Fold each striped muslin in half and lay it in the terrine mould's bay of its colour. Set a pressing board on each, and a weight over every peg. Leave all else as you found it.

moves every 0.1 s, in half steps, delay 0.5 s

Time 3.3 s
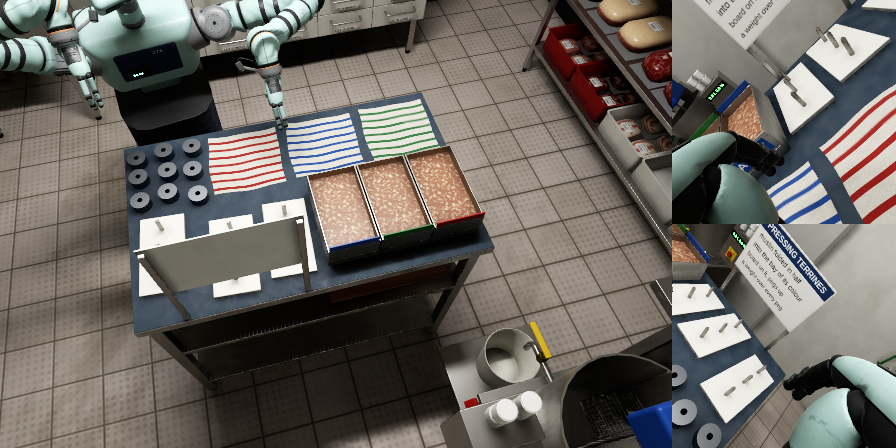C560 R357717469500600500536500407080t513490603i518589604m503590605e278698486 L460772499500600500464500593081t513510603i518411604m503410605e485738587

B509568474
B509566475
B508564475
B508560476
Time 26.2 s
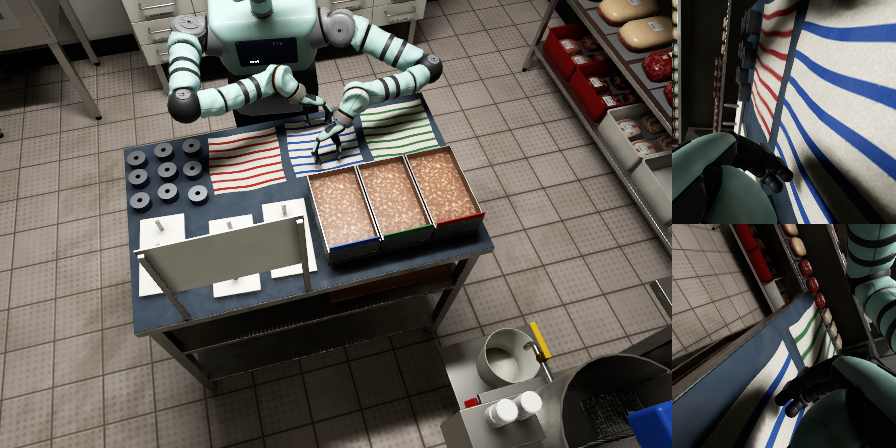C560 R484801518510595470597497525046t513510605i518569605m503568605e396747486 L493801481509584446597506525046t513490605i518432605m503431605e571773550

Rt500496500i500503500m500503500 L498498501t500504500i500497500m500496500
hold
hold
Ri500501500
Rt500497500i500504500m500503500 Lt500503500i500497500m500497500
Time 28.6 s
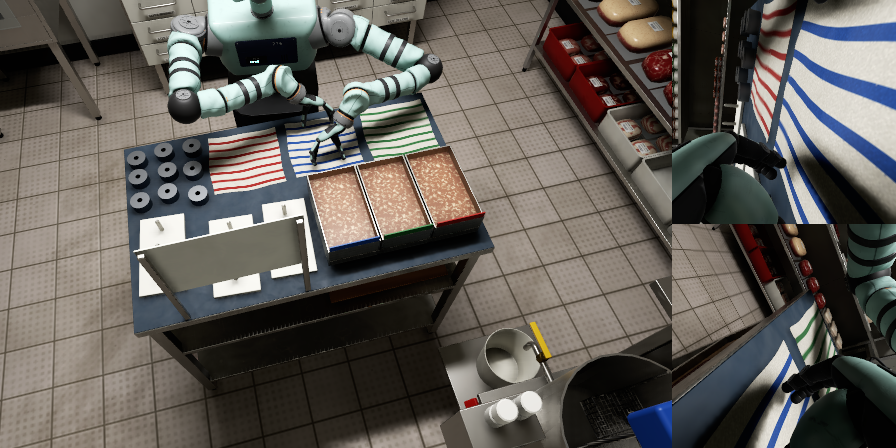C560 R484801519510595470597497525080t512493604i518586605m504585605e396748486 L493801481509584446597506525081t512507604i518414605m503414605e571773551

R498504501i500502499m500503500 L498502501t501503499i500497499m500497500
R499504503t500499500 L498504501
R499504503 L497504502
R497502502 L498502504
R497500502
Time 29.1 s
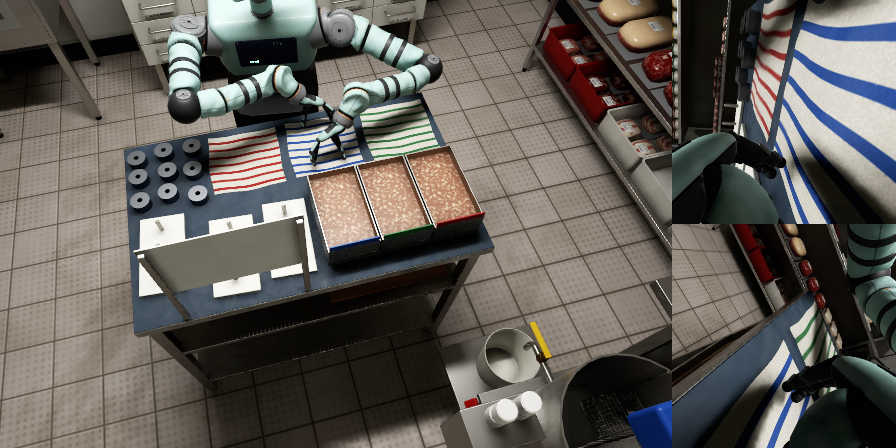C560 R484801519510595470597497525080t512491604i518587605m504587605e396748486 L493801481509584446597506525081t512508604i518414605m503413605e571773551

L498498501
hold
hold
R498498501
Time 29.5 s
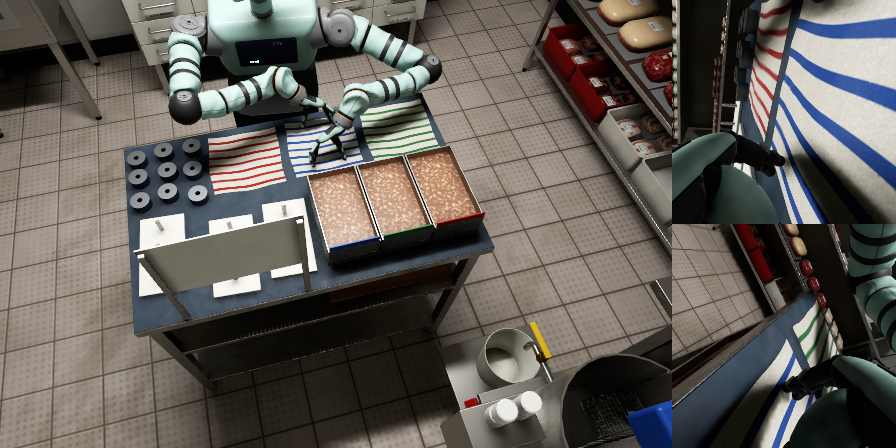C560 R484803519510595471597497525080t512489603i518586605m504590605e396749486 L493803481509584446597506525081t513511603i518411604m503410605e571774551

R498500501 L498500501
L498504501
R498500501 L499506503t500499500
R498502501 L498506501
R498502501
R498502501t501500500 L499504498
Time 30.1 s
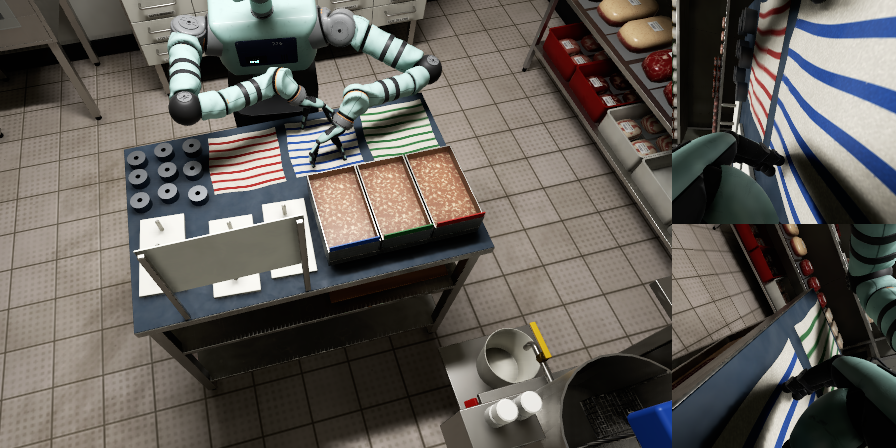C560 R484803519510595470597497525080t512490603i518586605m504590605e396750486 L493803481509584446597505525081t513511603i518411604m503410605e571775551

R498504501i500505498 L499506498t503499500
Lt504498500
Rt503500500i501506498 Lt504497501
Ri502507498 Lt505496501
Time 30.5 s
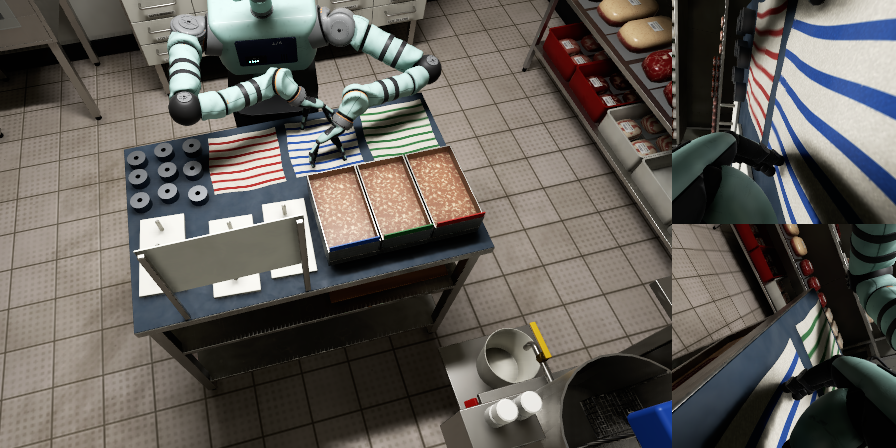C560 R484804519510595470597497525080t512489603i517586605m504590605e396750486 L493804482510583446597505525081t511511602i518411604m503410605e571775551

R499504498 Lt506495502i500501500
Rt504500500i502505498 Lt506493502
Lt507492502
Rt503503501i500501500 Lt507490503i501504502m500502500
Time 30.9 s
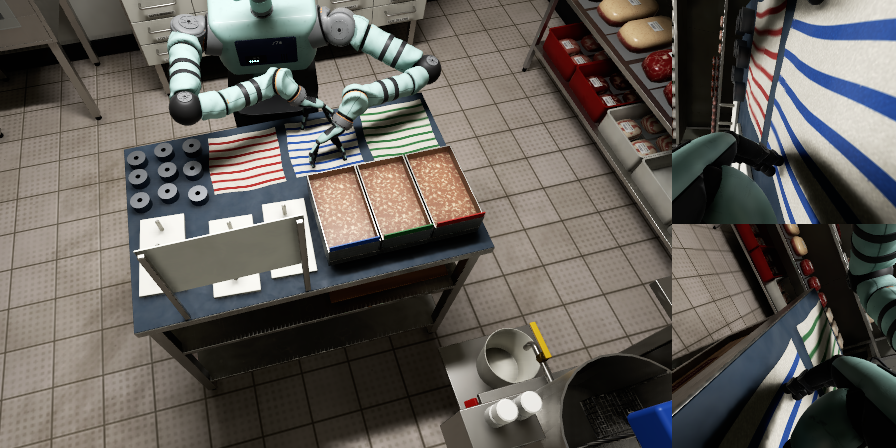C560 R484804519510595470597497525080t511489603i517586605m504590605e396750486 L493804482510583446597505526081t510511602i518410604m503410605e571775551

Ri500498501m500498500 Lt507491502
L497504499t508492502
Ri500497501
Rt504503501i500496501 Lt508494501i501504501
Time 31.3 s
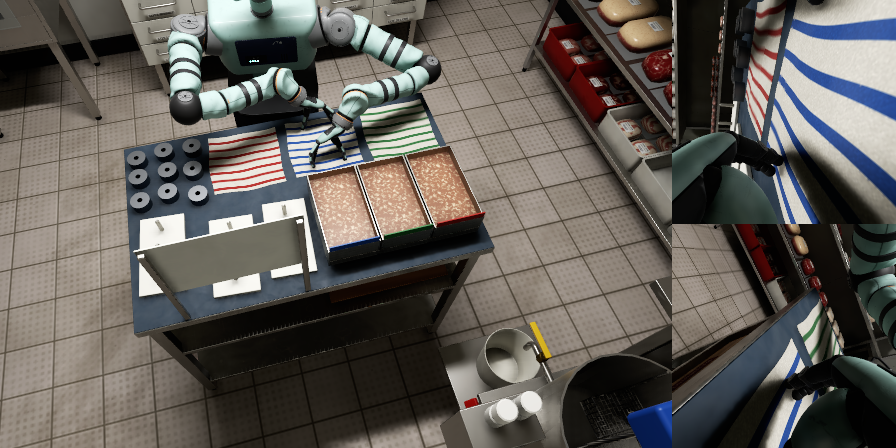C560 R484804519510595470597498525080t511489603i518591604m504590605e397750486 L493804482510583446597505526081t510511602i517410604m503410605e571775551

Rt504504501
Lt508495501
Rt504503501i500497502 L497504499t509495501
Rt504501500
Rt504499499i499496501 L497504499t509495501
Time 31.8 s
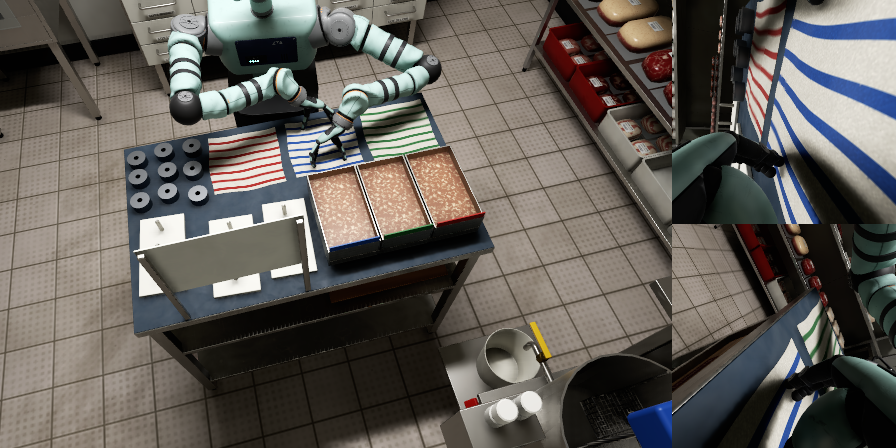C560 R484804519510595470597498525080t511489602i518590604m504588605e397750486 L494804482510583446597504525081t511510603i518411604m503412605e571775551

R497504499t504497498
R497504499t503497499
Rt502497499i500497501 Lt509495501i500503500
Li500504501
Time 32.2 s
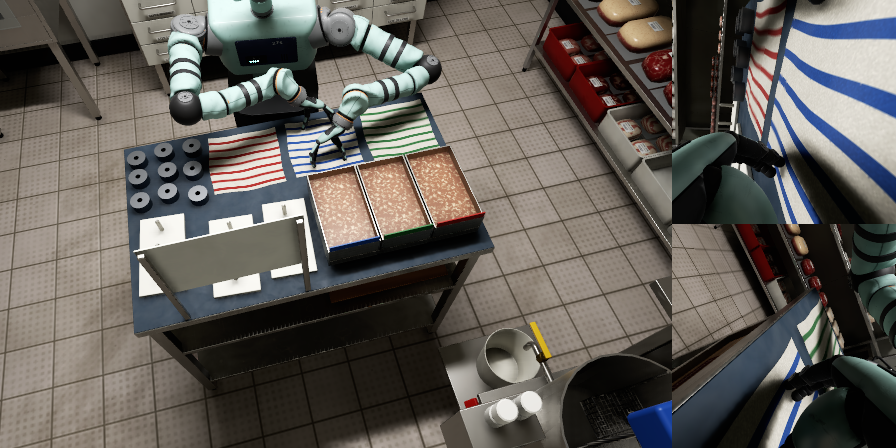C560 R484804519510595470597498525080t512490602i518589604m504588605e396750486 L494804482510583446597504525081t512510602i518412604m503412605e571775551

Li500505501
Rt501499500 Li500506501
Lt510495501i500507502
Rt500499500i501497501 Li500507502
Rt499500500 Li500508502
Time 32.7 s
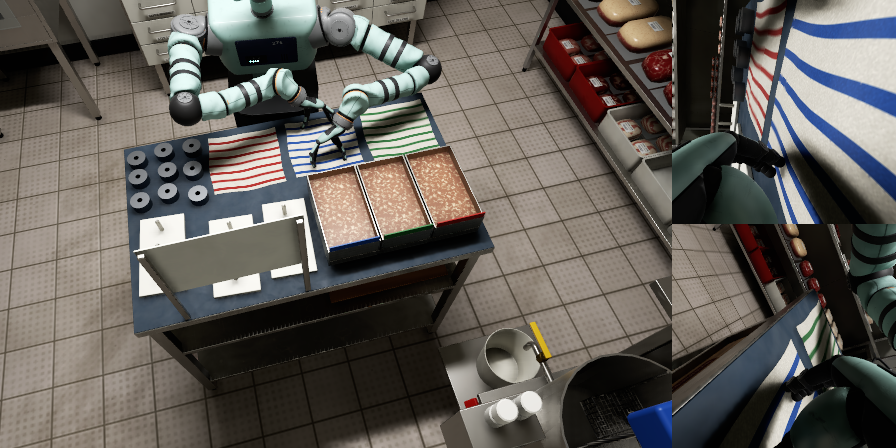C560 R484804519511595471597497526080t514488601i517587605m504588605e396751486 L494804482510583446597504525081t512510602i518414604m503412605e571775551

R496504498
Li501508501
R497504499i501497501
Rt499500500 L498504501
Li501507501
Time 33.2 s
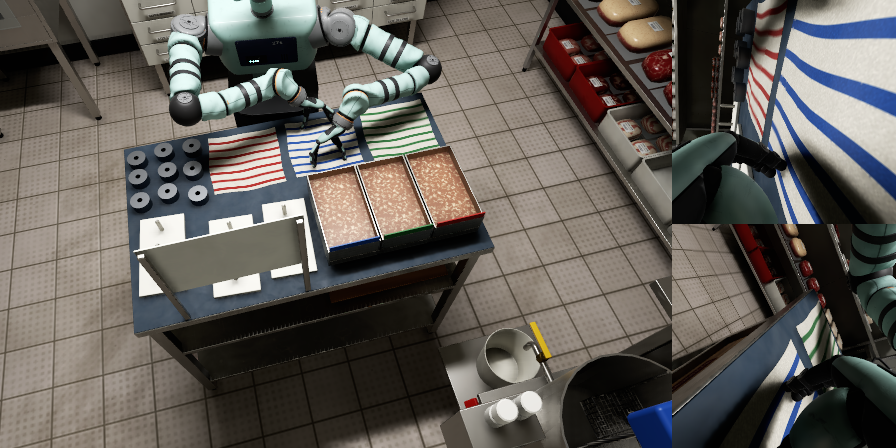C560 R484804519511595471597496525080t514486600i517587605m504588605e396751486 L493804482510583446597505525081t512510602i517417606m503412605e571775551

Li501507501
Rt499501500 Lt509496501
Li501508501
Rt499501500i502497501
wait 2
Rt500502502
R497504499t500503503
Li502506501
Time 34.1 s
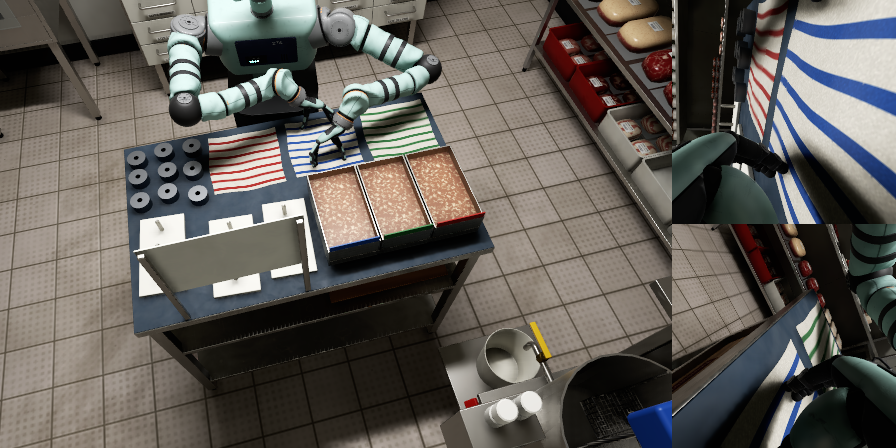C560 R484804519512595471597496525080t512487600i517588605m504588605e396751485 L493803482510583445597505525080t513509603i517421606m503412605e571775551

Rt501504503i502496501 L498504501
Rt501507503
Rt501508503 Lt508497500
R497504499t502509502
Rt502509503 Lt507497500
Rt502510503i501496501 Lt508497500
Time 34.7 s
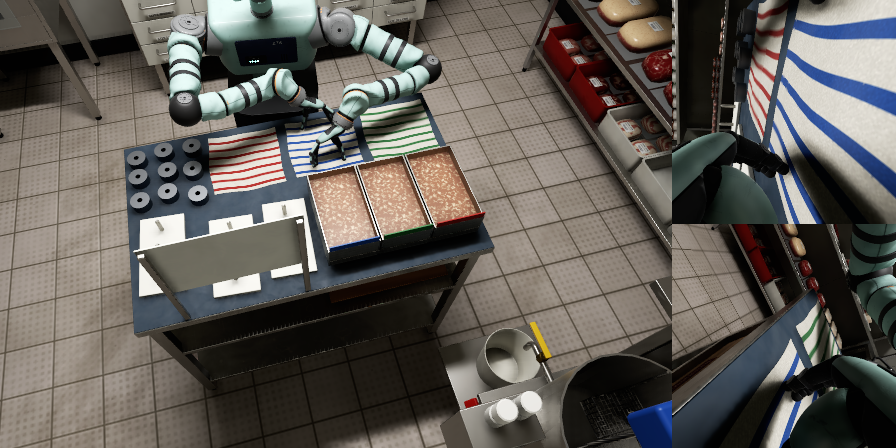C560 R484804519511595471597496525080t512486602i518588605m504588605e396751486 L493803482510583445597505525079t514509603i517422606m503412605e571774551

Lt507497500
R497504499t502510503
Lt506497500
Rt503510502i501497500 L498504501t505496500
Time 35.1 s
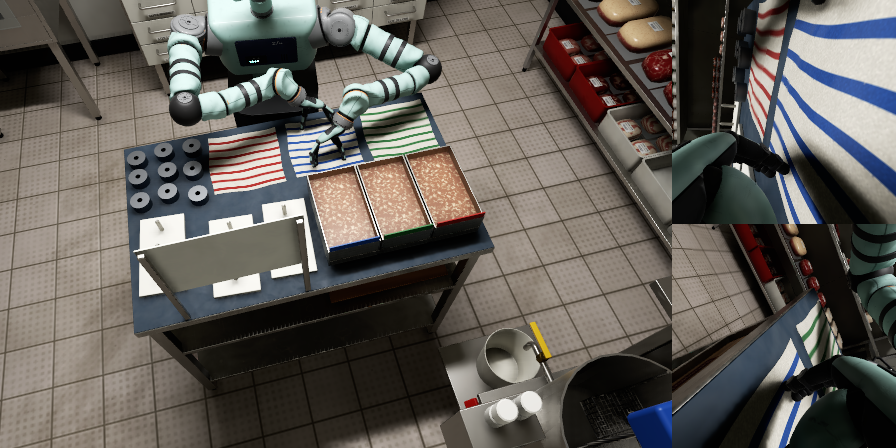C560 R484804519511595470597497525080t512488603i518587605m504588605e396751486 L493803482510583445597505525079t514508603i518422607m503412605e571774551

Ri501498500 Lt504496501
R500502500i501499500
Rt503509502i501500499 Lt503496501i501505501
R498504501i501501499
Rt503507502i501502499 Lt503497500
Ri501502498
Rt503506502i501503498 Li501504500
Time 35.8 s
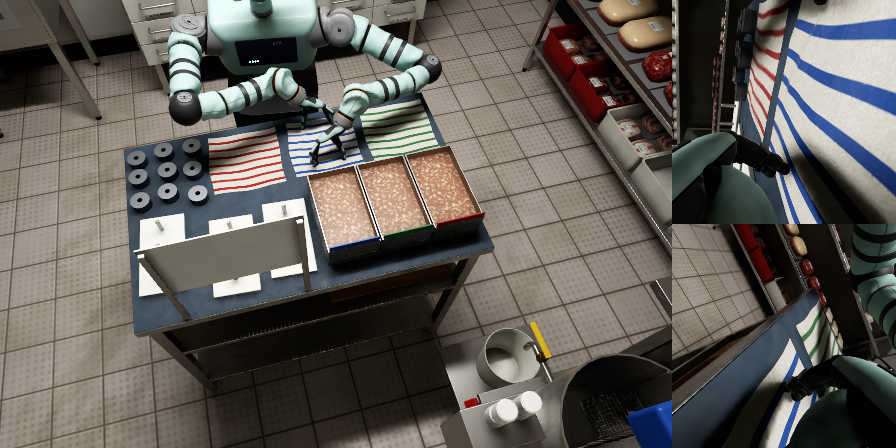C560 R484804519510595470597497525080t512491603i518586605m504588605e396750486 L493803482510583446597505525078t514508603i518422607m503412605e571774551

Rt503508502i501502498m500498500 Lt503495501i501504501m500502500
Ri501503498
Ri501504497 Li501503501
Rt504507502 Li501502500
Ri501504497 Lt503497500i501500500
Ri499500500 Li501499500
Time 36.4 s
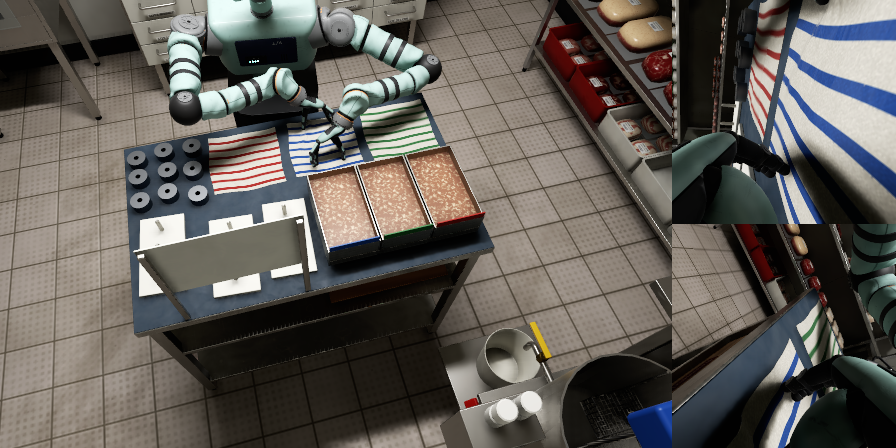C560 R484804519510595470597498525080t512493604i518586605m504588605e396750486 L493803482510583446597505525077t513507603i518423607m503412605e571774551

Ri499497503 Li501498500
Li501497499
Rt505506502i500497502 Li501496499
Ri500497501 Li501494498
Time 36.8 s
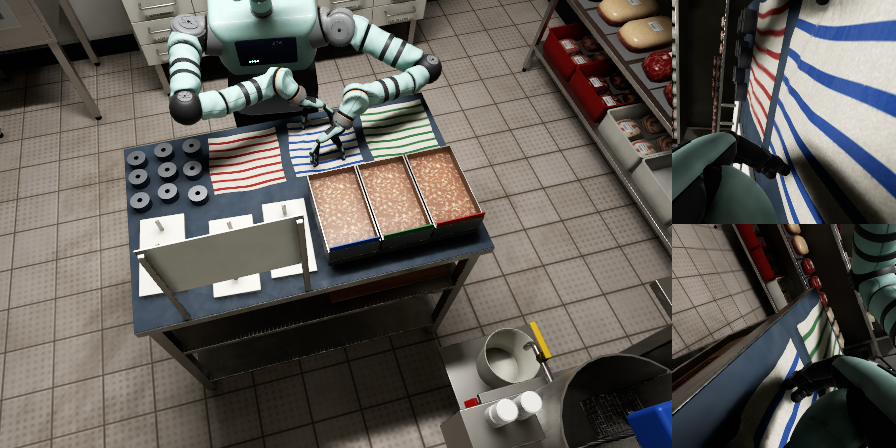C560 R484804519510595470597498525080t512493604i519589603m504586605e397750486 L493803482510583446597505525075t513506603i517422607m503414605e571774551

Li501492498
Li502491497
Ri500498501 Li502491497
Rt505506501 L496506498i501492497
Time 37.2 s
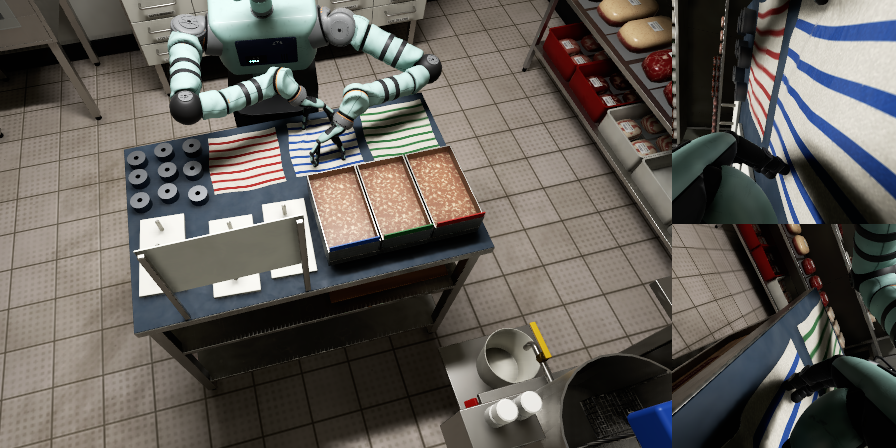C560 R484804519509595470597498525080t512493604i518588605m504586605e397750486 L494803482510583446597505525075t513506603i517422607m503414605e571774551

R497504499
Rt505505501i500498500 L497504499i500493498
hold
hold
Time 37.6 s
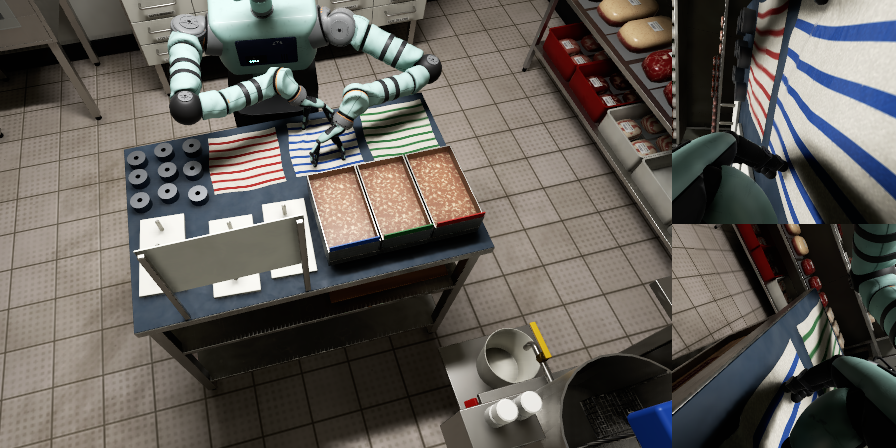C560 R484804519510595470597498525080t512493604i518586605m504586605e397750486 L494803482510583446597505525078t513506603i518417606m503414605e571774551

Li500502500
Li499504501
Rt505505501i500498501
hold
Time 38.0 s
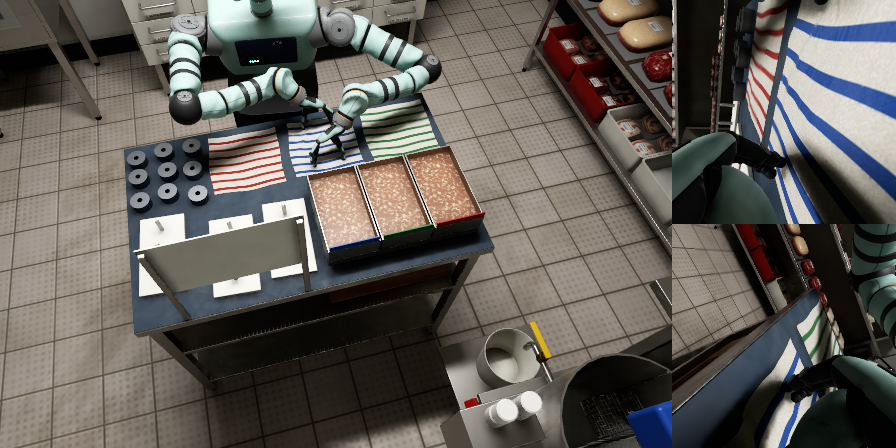C560 R484804519510595470597498525080t512493604i518586605m504586605e396750486 L493803482510583446597504526081t513506603i518412605m503414605e571774551

Rt505506501
hold
hold
R500504500
Rt505505501
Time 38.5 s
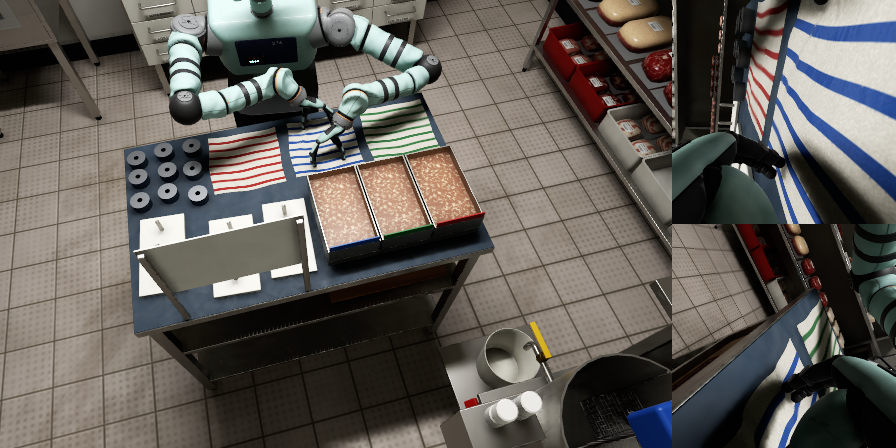C560 R484804519510595470597498525080t513493604i518586605m504586605e396750486 L493803482511583446597504526080t513507603i518413605m503414605e571774551

hold
Rt505505501
Rt505504501
hold
hold
Ri500499501
hold
hold
Ri500501500
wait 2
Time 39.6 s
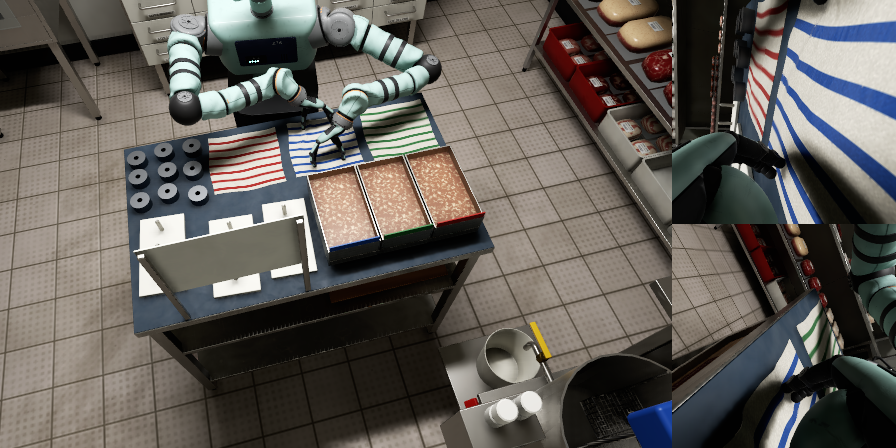C560 R484804519510595470597498526080t513492603i518585605m504586605e396750486 L493803482511583446597504526080t512507603i518414605m503414605e571774551

hold
hold
hold
hold
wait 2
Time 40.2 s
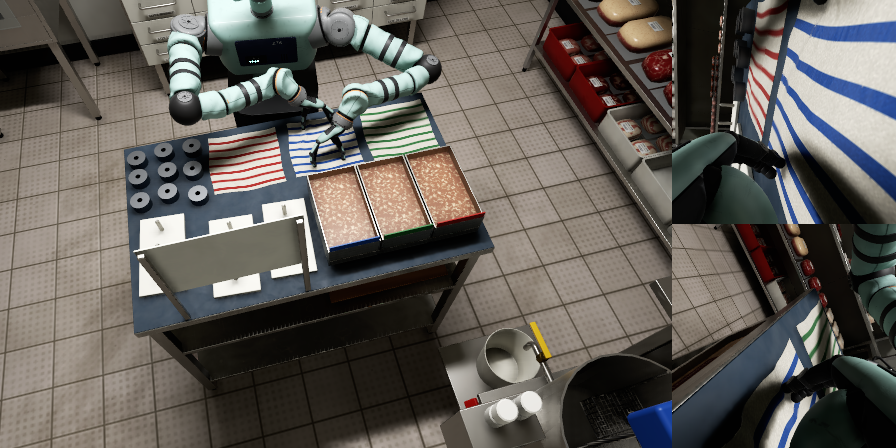C560 R484804519510595470597498525080t513492603i518586605m504586605e396750486 L493803482511583446597504526080t512507603i518414605m503414605e571774551

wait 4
Rt504504500
Ri501501499
Rt504506502i501499499m500498500 Lt504495502i500502501m500502500
Ri501498499 L499504498
Rt502506503i500496500m500498500 L499506498t503493502i500504500m500503500
Rt501505502m500498500 L499506498t504493502i500503500
Rt501506501i500496501m500498500 L499504498t502493502i500501500m500503500
Rt501509502i500491502m500498500 Lt501490502i500503501
Rt501526502i499481502m500493500 L498506497t501477501i500512501m500507500
R499506498t502542499i499470500m500487500 Lt502464499i500520501m500510500
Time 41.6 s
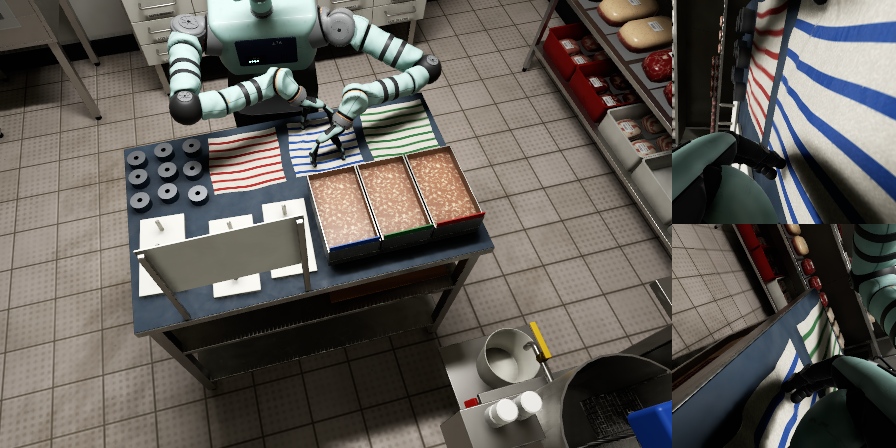C560 R484804519510595470597498525079t513493604i518585604m504584605e397750486 L493803482510583446597504526079t512506603i517415605m503416605e571775551

R497506499t504547494i500468497m500486499 Lt504459495i500525500m500512500
Rt505540491i500473496m500489499 Lt505469493i500524498m500511499
R499508498t505523491i500484496m500493499 Lt504481492i501523496m500514498
R499506498t501498499i501494499m500499500 L504506500t501500499i501515497m500506499
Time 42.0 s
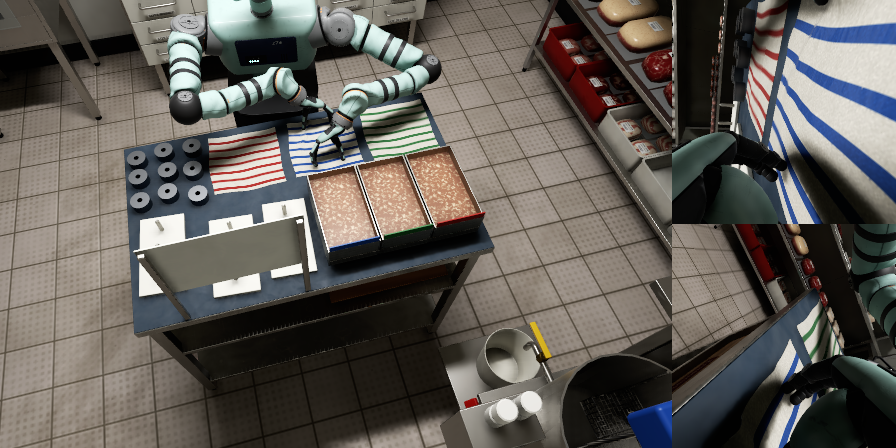C560 R484804519510595470597498525075t512494604i518583605m504582605e396750486 L493803482511583446597504526074t511505604i517418606m503419605e571775551

Rt499474506i501511501m500507501 Lt499523506i501499500m500494501
Rt498462506i501521502m500512501 Lt498536506i501488500m500485501
Rt499467503i501523501 Lt499531503i502486500m500487501
Rt500472500i501523500 Lt501529500i502485499
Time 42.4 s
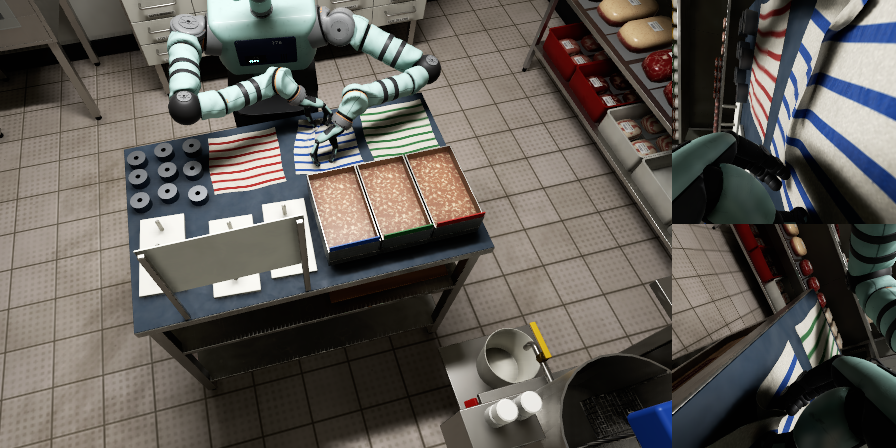C560 R484803519511595470597497525010t514540600i516558605m504566604e396750486 L493803482508583445597507525019t514464600i515432606m503433605e571775551

R499506498t502477498i502517498 Lt503525499i503490499m500497500
Rt503477498i501503500 L502504499502500499500t505521498
R495504499t504481498i500496501 Lt507516498
Lt507510499
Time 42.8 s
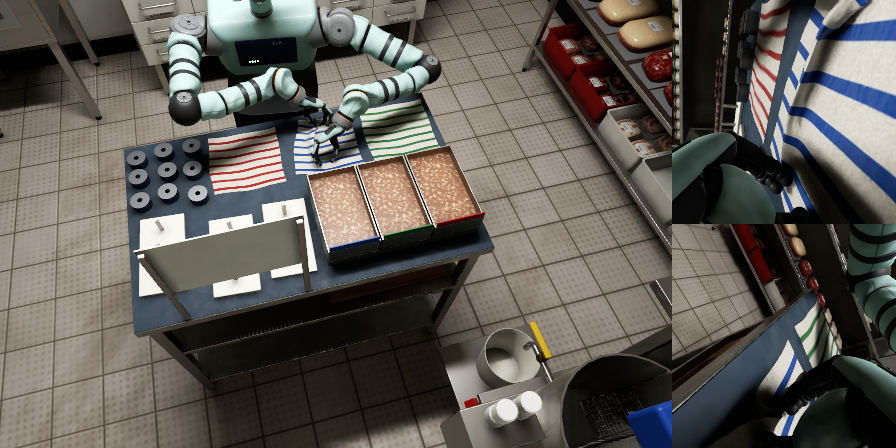C560 R484803519511595470597497525037t512519604i517564605m504574605e396750486 L493803482509583445597506525038t511479604i516431605m503428605e571775551

R496504500t502508501i499493501m500498500 L498506501t504493502i501505501m500502500
Rt501528501i499484501m500493499 L498506501t503479502i500512501m500505500
Rt503545497i500473500m500488499 L498504501t503466500i500520500m500509499
Rt504548492i500471498m500487498 Lt504459496i500526498m500511498
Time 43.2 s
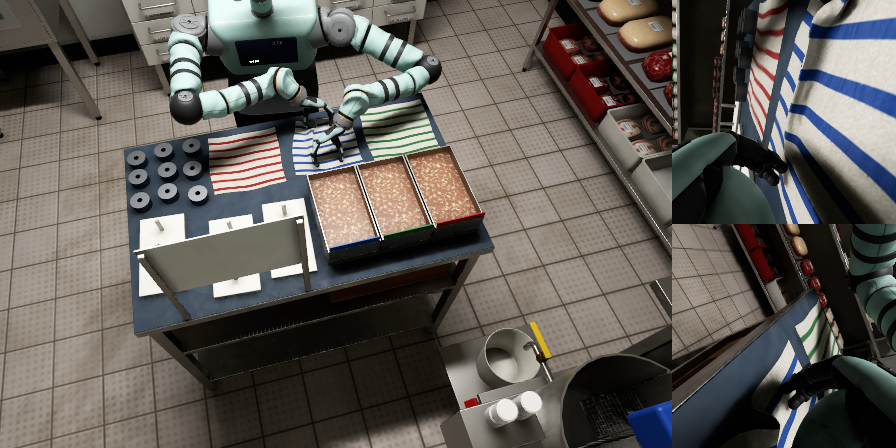C560 R485803519510595470597498525066t510501604i518583605m504577605e397750486 L494804482509583446597506525068t509502604i517420605m503423605e571775551

Rt505534491 Lt505470495m500509499
Rt501506498i501488498m500499500 L502508499i501519497m500512499
Rt499478506i501503500m500508502 Lt500517503i501499501m500500502
Rt498464507i501511500m500513502 Lt499526504i502492501m500491502
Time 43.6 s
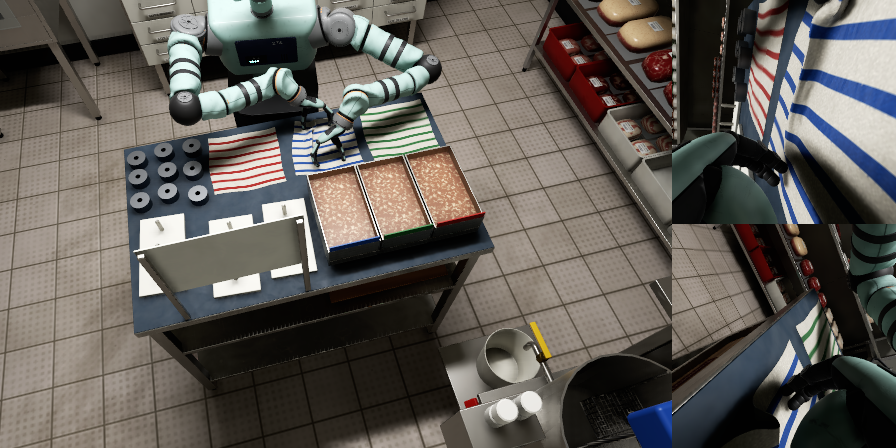C560 R484803519510595470597497525059t510502604i517576606m504572605e396750486 L493803482510583446597505525064t510501604i517423605m503426605e571775551

R500498500500500500500t499469504i502511500 L498498501500500500500t499527503i502485500m500485501
Rt500474501i502512500 Lt501525501i503483500
Rt501479499i501504500 L499500498t502521499i502490499
Rt502484498 Lt503517498i500500499
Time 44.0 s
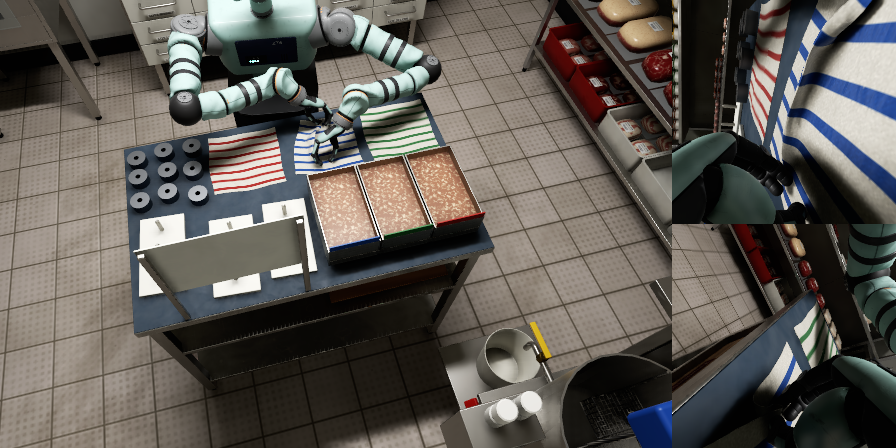C560 R484803519512595471597496525013t514538599i516564605m504563604e396751486 L493803482508583446597507525016t514467601i516436605m503440604e571775551

Rt502488498i500499500 Lt504512498i499504500
Rt502494499 Lt505507499
Rt502498500 Lt505503500
Rt501506501i499496500m500497500 Lt504500501i500503500m500501500
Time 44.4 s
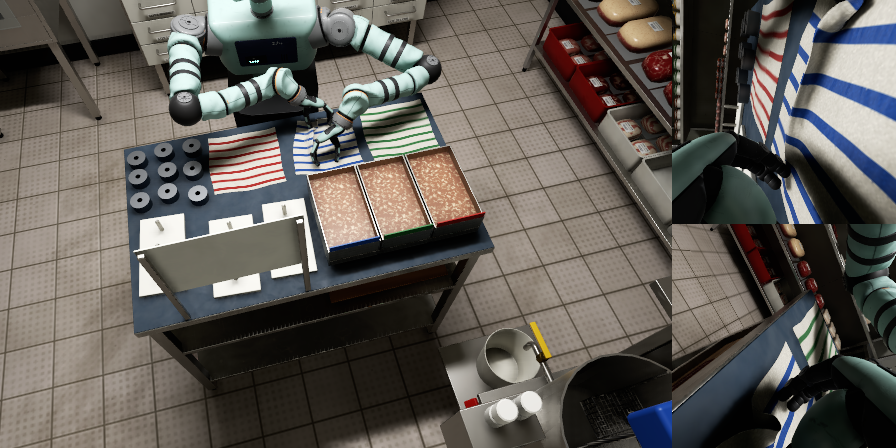C560 R485803519512595471597496525053t512510605i518575606m504575605e396750486 L493803482508583445597507525053t510490605i518423605m503426605e571775551

R497496502501500495500t500508501i499497500m500498500 Lt502483502i500510500m500505500
R496494500504500486500t500506501i500501500m500502500 Lt502471500i500517499m500509499
R496494500504500484500i500505500m500505500 Lt503466498i500517498m500510499
R496496500504500486500 Lt503478497m500508499
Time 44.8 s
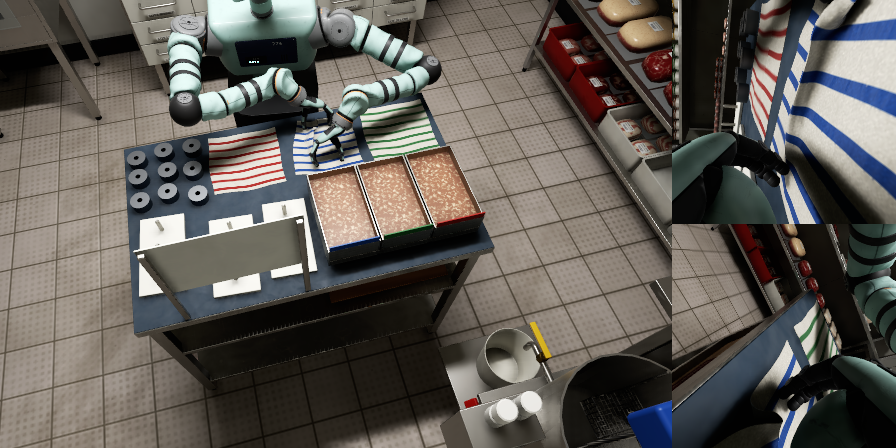C560 R484803519511595471597496525069t513494603i518576606m504575605e396750486 L493803481509583445597506525068t511505603i518424605m503425605e571775551

R497498499502500492500 Lt502492498i500506499m500509499
Lt500506501i500500501m500506501
R500500500501500497500 Lt500511502i500493502m500499501
Lt500517502i500485502m500491501
